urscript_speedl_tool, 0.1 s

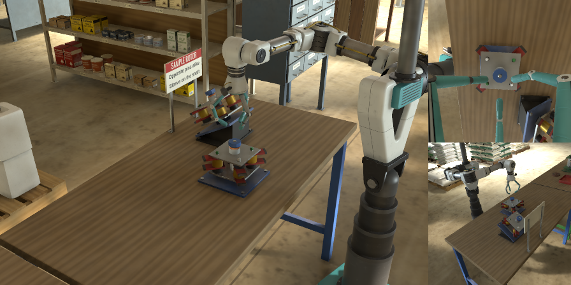R 67 780 1547, 0 100 0, -48 0 88, 56, tips 0 -34 178, 30 17 178, -30 17 178. Base. Camera 988, -1 48 88, 100 1 0

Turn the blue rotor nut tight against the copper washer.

speedl(in_tool([-0.001, 0.000, -0.016, 0.00, 0.00, 0.00]), a=5)
rq_move(173)
set_thumb([0.000, 0.000, 0.000])
set_index([0.000, 0.000, 0.000])
set_middle([0.000, 0.000, 0.000])
set_base([0.000, 0.000, 0.00])
